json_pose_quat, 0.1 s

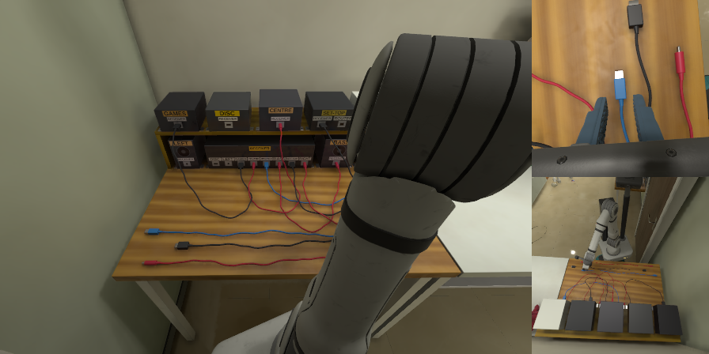R 256 -338 848, -14 -35 -93, -93 36 0, 28. Base. Head -21 41. Camera 2 119 1359, 70 -27 -66, -36 -93 0
{"arm": {"position": [0.256, -0.338, 0.848], "rotation": [0.158, 0.554, -0.811, 0.106], "gripper": 0.028}, "base": [0.000, 0.000, 0.000], "head": [-0.371, 0.715]}

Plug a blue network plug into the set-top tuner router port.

{"arm": {"position": [0.254, -0.341, 0.841], "rotation": [0.157, 0.554, -0.811, 0.105]}}
